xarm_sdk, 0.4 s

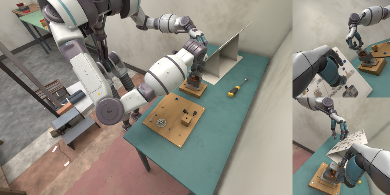R 573 187 958, 0 7 -100, 4 100 7, 1, tips 24 43 133, 27 74 135, 9 54 93. L 498 394 959, 53 -31 -79, -67 41 -61, 40, tips 21 -28 153, 30 -89 155, 6 -89 154. Base. Camera 802 -479 1524, -48 45 -76, 78 62 -12
right.set_servo_cartesian([573.0, 187.4, 957.5, 176.0, -0.4, 177.7])
right.set_gripper_position(10)
right.move_thumb(24.4, 42.6, 132.8)
right.move_index(26.6, 74.5, 135.1)
right.move_middle(8.6, 54.2, 92.6)
left.set_servo_cartesian([497.9, 393.6, 958.7, -142.1, 0.5, -121.2])
left.set_gripper_position(289)
left.move_thumb(21.5, -27.8, 153.2)
left.move_index(29.6, -88.5, 154.7)
left.move_middle(6.0, -88.8, 154.3)
base.move(0.0, 0.0, 0.0)

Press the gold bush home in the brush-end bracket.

right.set_servo_cartesian([572.6, 187.6, 944.6, 176.1, -0.5, 177.6])
right.set_gripper_position(3)
right.move_thumb(23.9, 43.5, 132.2)
right.move_index(26.6, 73.4, 135.3)
right.move_middle(8.6, 54.2, 92.5)
left.set_servo_cartesian([498.2, 393.6, 958.2, -142.1, 0.5, -121.1])
left.set_gripper_position(292)
left.move_thumb(21.6, -27.4, 153.3)
left.move_index(29.6, -88.4, 154.3)
left.move_middle(5.5, -88.7, 154.4)
